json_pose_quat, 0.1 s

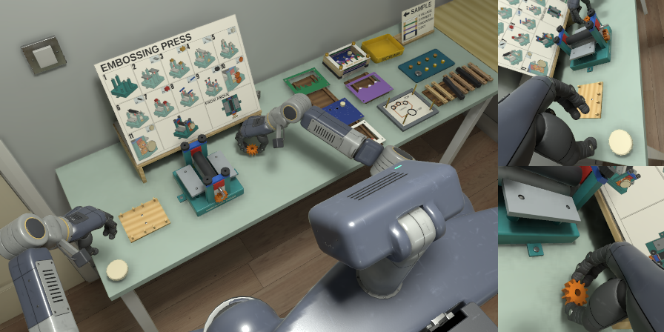R 646 -151 42, 6 -1 -100, 69 72 4, 29, tips 16 24 124, 24 67 125, 5 70 125, -10 41 57, -21 40 52. L 483 357 202, 0 0 -100, -50 87 0, 33, tips 15 -23 124, 24 -71 126, 6 -71 126, -10 -40 66, -22 -39 59. Base. Camera -83 301 1124, 50 -30 -81, -52 -86 0
{"right": {"position": [0.646, -0.151, 0.042], "rotation": [0.029, 0.375, 0.926, 0.008], "gripper": 0.029, "thumb": [0.016, 0.024, 0.124], "index": [0.024, 0.067, 0.125], "middle": [0.005, 0.070, 0.125], "ring": [-0.010, 0.041, 0.057], "little": [-0.021, 0.040, 0.052]}, "left": {"position": [0.483, 0.357, 0.202], "rotation": [0.001, 0.258, -0.966, 0.001], "gripper": 0.033, "thumb": [0.015, -0.023, 0.124], "index": [0.024, -0.071, 0.126], "middle": [0.006, -0.071, 0.126], "ring": [-0.010, -0.040, 0.066], "little": [-0.022, -0.039, 0.059]}, "base": [0.000, 0.000, 0.000]}

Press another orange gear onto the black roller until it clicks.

{"right": {"position": [0.628, -0.139, 0.083], "rotation": [0.100, 0.337, 0.936, -0.016], "gripper": 0.014, "thumb": [0.017, 0.043, 0.118], "index": [0.023, 0.059, 0.123], "middle": [0.005, 0.058, 0.121], "ring": [-0.010, 0.042, 0.056], "little": [-0.021, 0.041, 0.052]}, "left": {"position": [0.482, 0.357, 0.202], "index": [0.025, -0.071, 0.125], "little": [-0.021, -0.039, 0.059]}}
